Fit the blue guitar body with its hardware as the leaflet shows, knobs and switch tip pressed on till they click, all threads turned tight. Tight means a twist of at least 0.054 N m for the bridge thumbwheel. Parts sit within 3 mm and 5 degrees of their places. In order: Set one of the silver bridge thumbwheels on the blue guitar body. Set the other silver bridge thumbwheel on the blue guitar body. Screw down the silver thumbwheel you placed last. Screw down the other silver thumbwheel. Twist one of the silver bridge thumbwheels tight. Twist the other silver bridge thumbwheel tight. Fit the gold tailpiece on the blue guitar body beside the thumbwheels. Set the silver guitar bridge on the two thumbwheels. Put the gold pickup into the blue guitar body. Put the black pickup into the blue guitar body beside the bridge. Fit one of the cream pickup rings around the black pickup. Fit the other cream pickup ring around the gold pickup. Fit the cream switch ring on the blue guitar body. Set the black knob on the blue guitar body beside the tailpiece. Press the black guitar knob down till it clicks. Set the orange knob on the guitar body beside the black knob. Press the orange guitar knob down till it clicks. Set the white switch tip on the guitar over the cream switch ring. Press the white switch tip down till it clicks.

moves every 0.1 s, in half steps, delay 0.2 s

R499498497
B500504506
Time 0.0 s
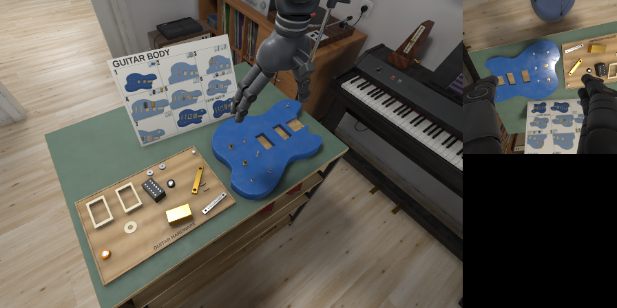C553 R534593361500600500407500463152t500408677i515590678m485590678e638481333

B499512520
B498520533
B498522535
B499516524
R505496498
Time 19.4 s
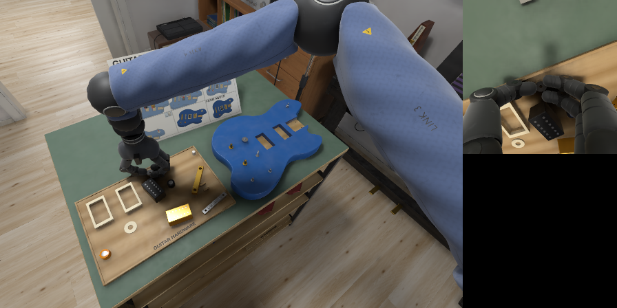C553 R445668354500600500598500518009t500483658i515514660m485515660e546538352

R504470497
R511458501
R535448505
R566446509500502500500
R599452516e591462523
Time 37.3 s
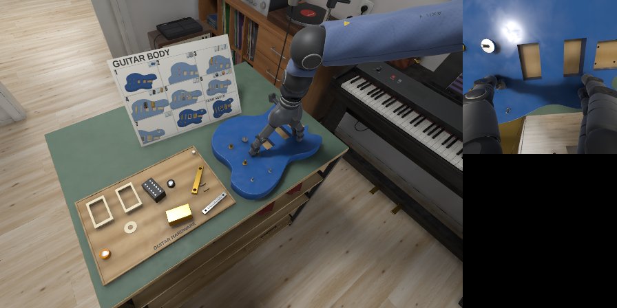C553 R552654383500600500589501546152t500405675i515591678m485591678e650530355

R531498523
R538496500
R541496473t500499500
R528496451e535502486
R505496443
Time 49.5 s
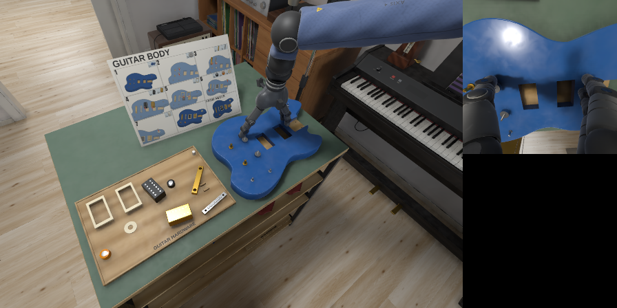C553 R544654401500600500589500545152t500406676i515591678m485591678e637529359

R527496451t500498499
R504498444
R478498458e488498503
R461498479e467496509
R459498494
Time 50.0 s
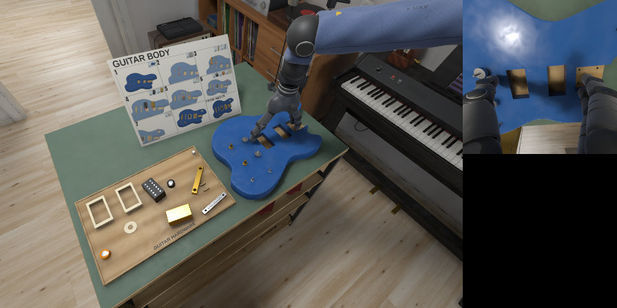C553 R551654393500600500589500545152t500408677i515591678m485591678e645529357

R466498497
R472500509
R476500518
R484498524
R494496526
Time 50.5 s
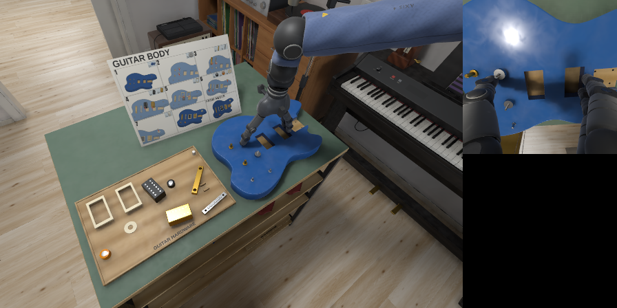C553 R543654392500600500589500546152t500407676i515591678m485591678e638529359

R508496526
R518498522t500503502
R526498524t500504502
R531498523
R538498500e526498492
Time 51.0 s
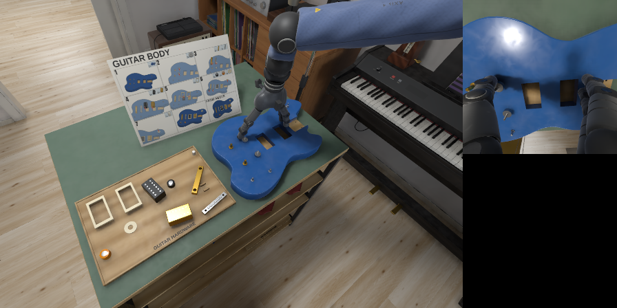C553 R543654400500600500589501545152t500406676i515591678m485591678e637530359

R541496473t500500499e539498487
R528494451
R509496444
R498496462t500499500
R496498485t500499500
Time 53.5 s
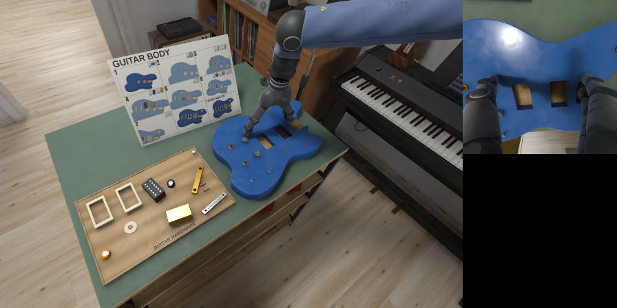C553 R548655402500600500589500545152t500409678i515591678m485591678e641530358

R505496443
R478498458e488496503
R460498481
R459498494
R466498497
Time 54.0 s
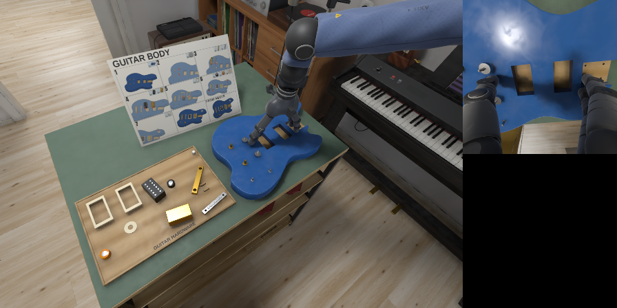C553 R548654392500600500589500545152t500408677i515591678m485591678e643528357

R472498507
R477500516
R484500524
R493498528
R508498526
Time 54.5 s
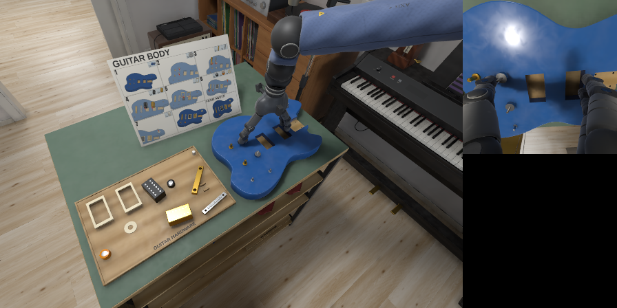C553 R541654395500600499589501546152t500406676i515591678m485591678e636529359

R518496522t500503501
R526496524
R532498522t500505502
R538498500t500503501
R541496473t500501500e539498487
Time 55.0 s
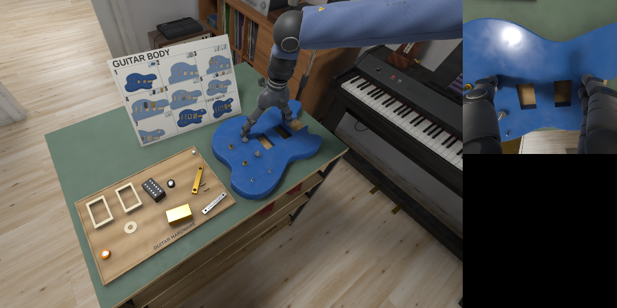C553 R546655402500600500589500545152t500408677i515591678m485591678e639530359

R528496451t500499500
R505496443
R479498459
R462498482
R459498494
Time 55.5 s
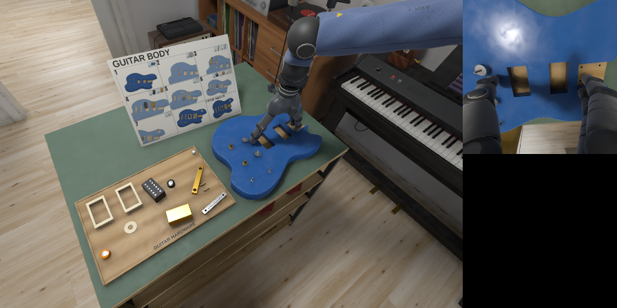C553 R551654393500600500589500545152t500408677i515591678m485591678e646529356

R466498497
R471498506t500499499
R474500517
R484498524
R496496527
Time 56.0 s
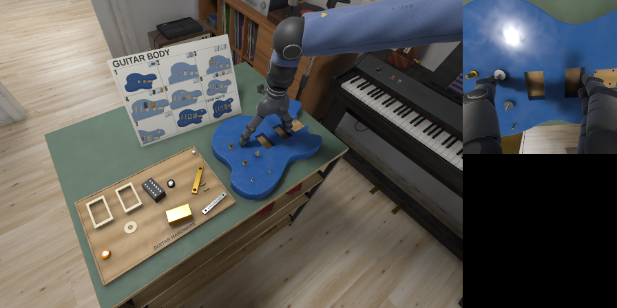C553 R542655393500600500589500546152t500406676i515591678m485591678e637529359

R508496526
R518498522t500503502e503498499
R526498524t500504502e507500499
R531498523
R538498500t500504502
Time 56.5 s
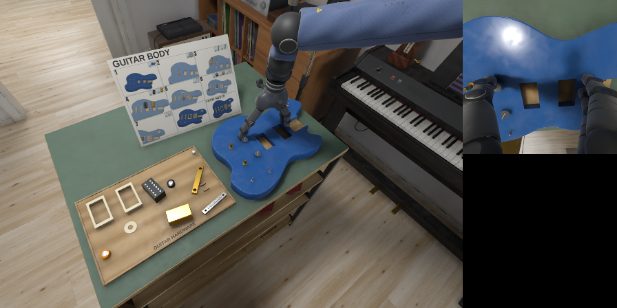C553 R544654401500600500589501545152t500406676i515591678m485591678e637529359

R541496473t500501500
R528496451t500499500
R505496443
R478498458
R460498481
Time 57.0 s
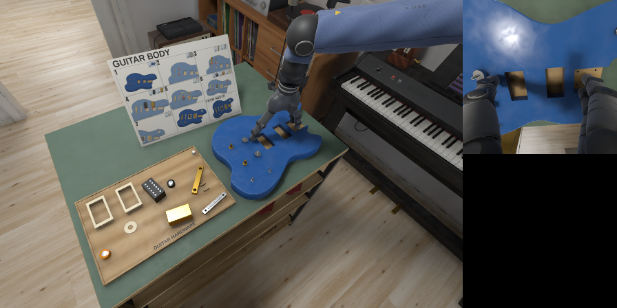C553 R552655396500600500589500545152t500409677i515591678m485591678e645529357

R459498494
R468498498e467500509
R472498507t500500499e468498507
R477498516
R484498524
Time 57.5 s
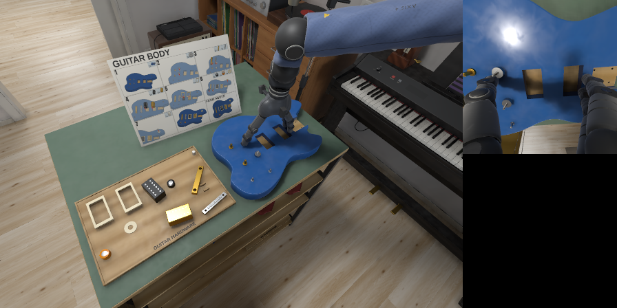C553 R543654392500600500589500546152t500407676i515591678m485591678e638528358

R494498526
R508498526
R518498524t500503502
R526498524t500504502
R532498522
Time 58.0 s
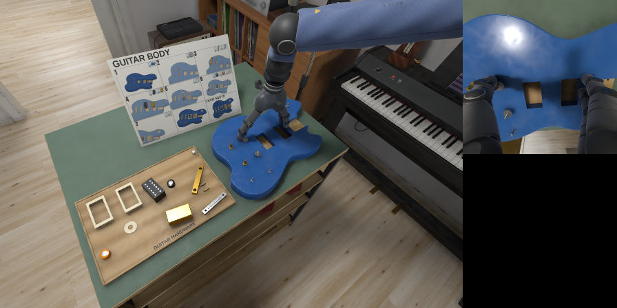C553 R542655399500600499589501545152t500405675i515591678m485591678e636529359

R538496500t500504502
R541496473t500500501
R528496451t500499500
R505496443t500499499e516498494
R478498458e486492502
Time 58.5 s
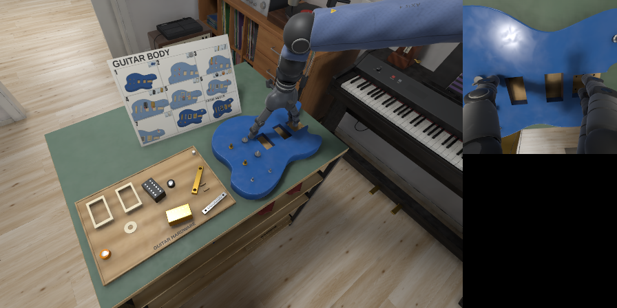C553 R552655397500600500589500545152t500409677i515591678m485591678e646530357

R460498481e466498511
R459498494
R468498498
R472498507t500499500
R477500516
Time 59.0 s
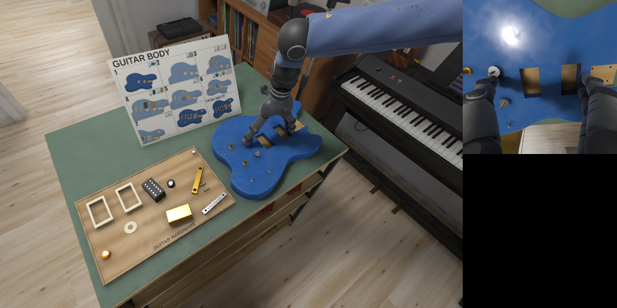C553 R544654392500600500589500546152t500408676i515591678m485591678e640528358

R484498524
R493498528
R508498526
R518498522t500504502
R526496524
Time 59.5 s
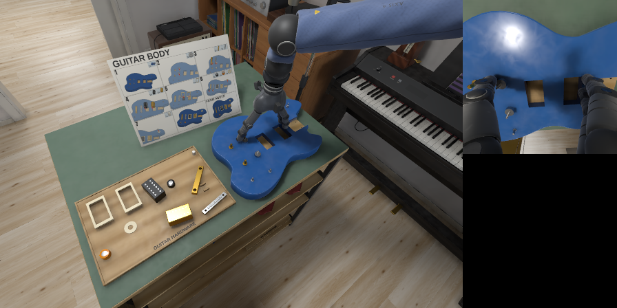C553 R541655398500600499589500545152t500405675i515591678m485591678e636529359

R531498523t500506503
R538498500
R541496473t500501500e542496487
R528494451t500499499e537494487
R507496443t500498499e520502494
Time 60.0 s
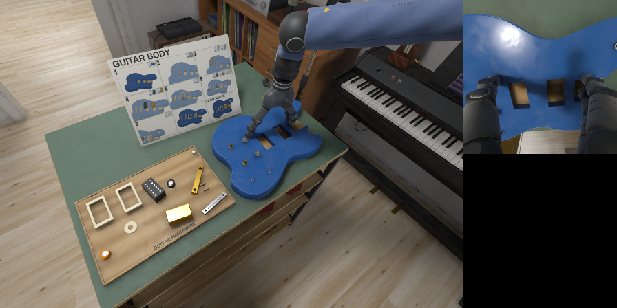C553 R551655400500600500589500545152t500410678i515591678m485591678e643529357

R498498462
hold
R499498497
hold
R499494497t500504500i500496500m500495500
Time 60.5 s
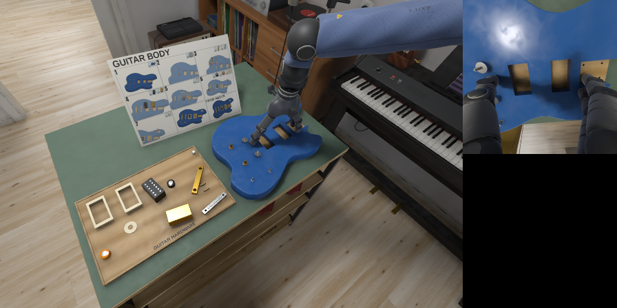C553 R552655393500600500589500545152t500408677i515591678m485591678e646529356

R499490497t500512500i500488500m500488500
R497486496
R495478496t500510499i500490499m500490499
R491472496500498500500t500507499i500490499m500490499
R483470494500494500500t500506500i500489500m500490500
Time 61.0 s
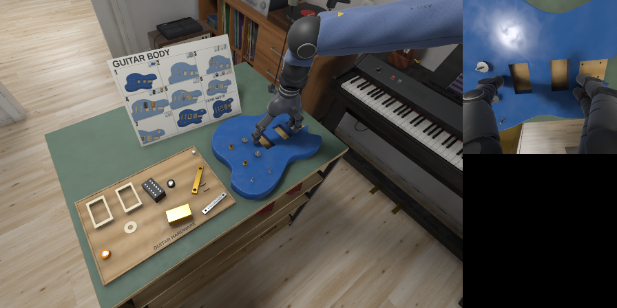C553 R551652393500600500589500545135t500420677i515578679m485578679e646528356

R474470490500488500500t500506500i500489500m500489500
R468474489501484498500t500507500i500488500m500488500
R464480487501482498500t500507500i500489500m500489500
R461484488500482500500t500508500i500489500m500489500
R461486488500482500500t500508500i500488500m500488500
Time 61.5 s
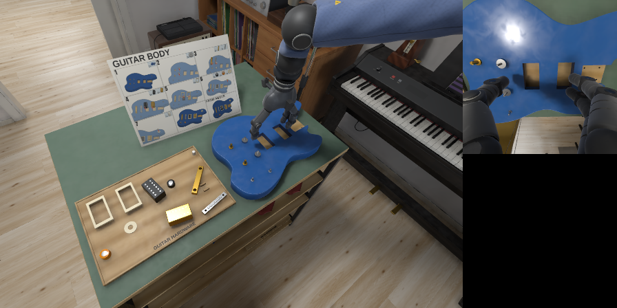C553 R545646391500600500584499555107t500431677i515561678m485561678e641524356

R461490488500480500500t500509500i500488500m500488500e464490505
R459494488500480500500t500509500i500488500m500488500e464492505
R459496488500480500500t500509500i500488500m500488500e466496506
R460498486500482500500t500509500i500488500m500488500e468500507
R462500487500482500500t500509500i500488500m500488500e466500506
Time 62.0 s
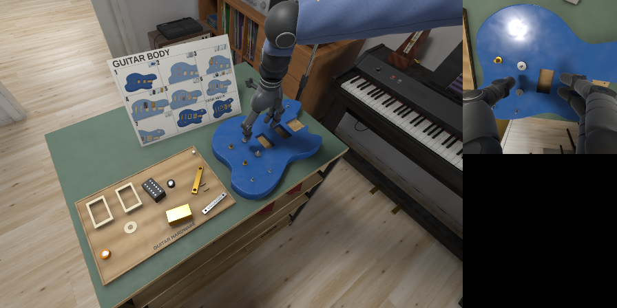C553 R534645388501600500572499569078t500444677i515544678m485544678e631521357

R462504487500482500500t500511500i500488500m500488500
R468506489499486502500t500512500i500487500m500487500
R476506491499490502500t500512500i500488500m500488500
R487506494500494500500t500512500i500494500m500494500
R493504497t500513500i500496500m500496500
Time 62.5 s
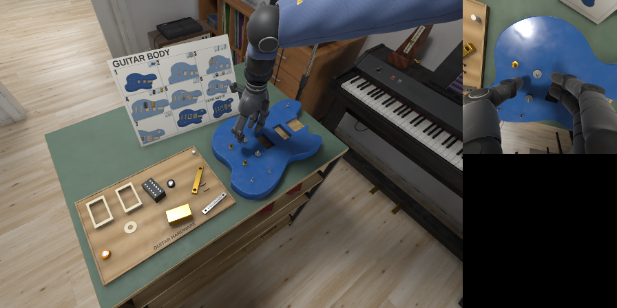C553 R526646386500600500562500578047t500458677i515528678m485528678e624520358

Rt500513500
R497498496t500503499i500496499m500496499
Rt500510496i500490497m500490497
Rt500504499i500498499m500497499
Rt500513497i500493498m500493498
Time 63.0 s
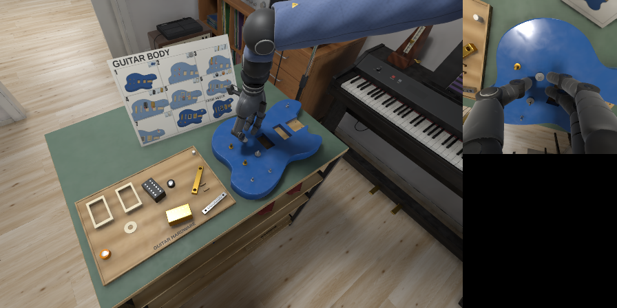C553 R524647386500600500561500579023t500474676i515519677m485519677e622521359

Rt500498502i500505501m500505501
Rt500498502
Ri500506502
Ri500503501m500503501
hold
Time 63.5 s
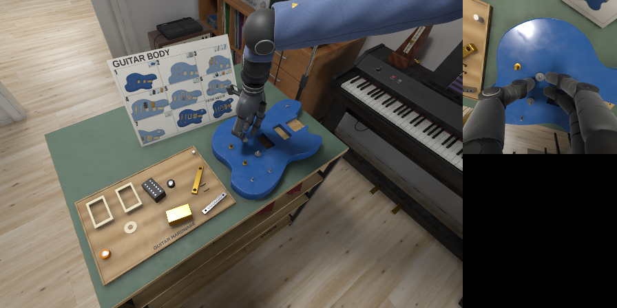C553 R524647386500600500561500579020t500478676i515520677m485520677e622521359

R499498497
R499506497500498500500
R498514499
R498520499
R499522497
R499522497
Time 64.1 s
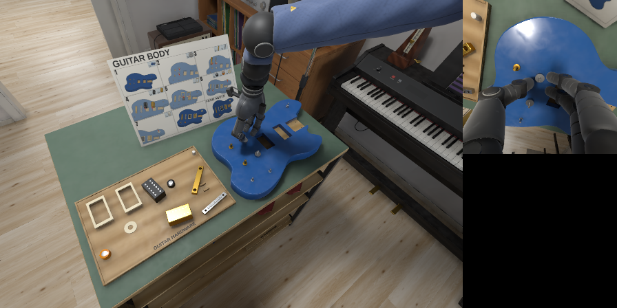C553 R524650386500600499560500580022t500477677i515521678m485521678e621523360

R499516497
R499510497
hold
R499500497
hold
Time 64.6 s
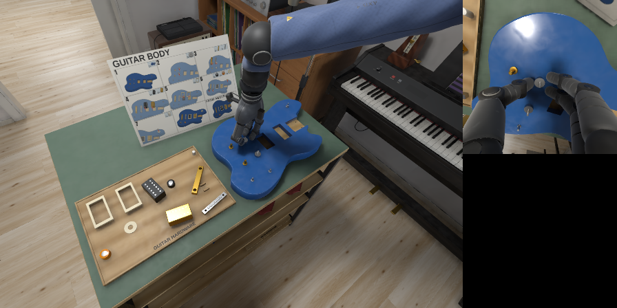C553 R524655386500600499560500580022t500477677i515521678m485521678e621525361

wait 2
R500496496502502501500t500505500i500495500m500495500
R500496496502504501500
R499496497500506500500t500505500i500495500m500495500
R500498500500506500500t500500499i500495500m500495500
R500498500500508500500t500499499i500495500m500495500
